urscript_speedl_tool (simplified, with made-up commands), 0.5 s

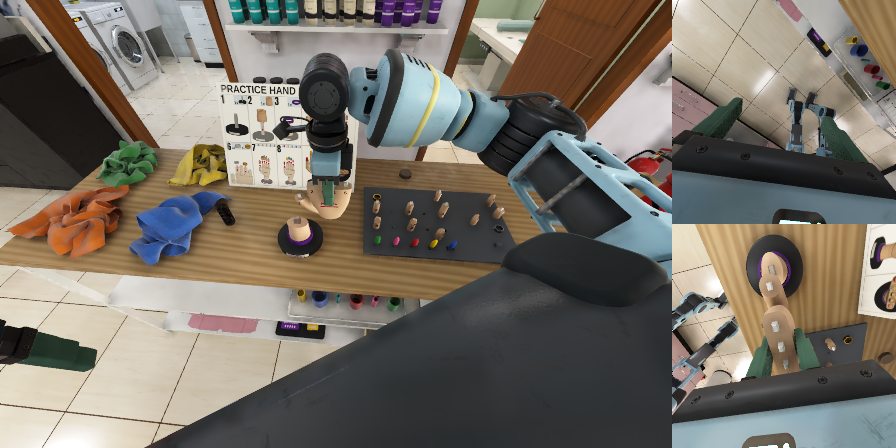R -14 336 355, 1 100 1, 6 -1 100, 30. L -329 279 14, 0 100 0, 91 0 41, 110. Base. Head -24 51. Camera 1312, 0 78 63, 100 0 0

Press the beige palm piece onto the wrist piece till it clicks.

right: speedl(in_tool([0.153, 0.000, 0.001, 0.01, -0.01, -0.02]), a=5)
right: rq_move(255)
left: speedl(in_tool([0.000, 0.000, 0.000, 0.00, 0.00, 0.00]), a=5)
left: rq_move(0)
set_base([0.000, 0.000, 0.000])
set_head([0.00, 0.00])
